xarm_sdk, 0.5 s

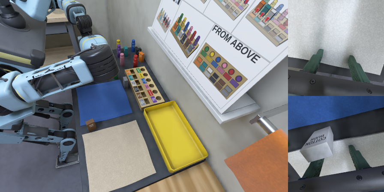R 387 31 816, 0 15 -99, -100 0 0, 60. L 386 232 816, -1 -15 -99, -100 0 1, 60. Base. Camera 368 -679 1440, 29 58 -77, 93 -35 9
right.set_servo_cartesian([387.4, 31.1, 816.3, -179.8, 8.3, -90.2])
right.set_gripper_position(465)
left.set_servo_cartesian([385.8, 232.3, 816.5, 179.4, -8.5, -89.7])
left.set_gripper_position(465)
base.move(0.0, 0.0, 0.0)

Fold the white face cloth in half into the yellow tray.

right.set_servo_cartesian([387.6, 31.6, 814.3, -179.8, 8.3, -90.2])
right.set_gripper_position(399)
left.set_servo_cartesian([385.7, 231.8, 814.2, 179.4, -8.5, -89.7])
left.set_gripper_position(403)
base.move(-0.1, 0.1, 0.0)
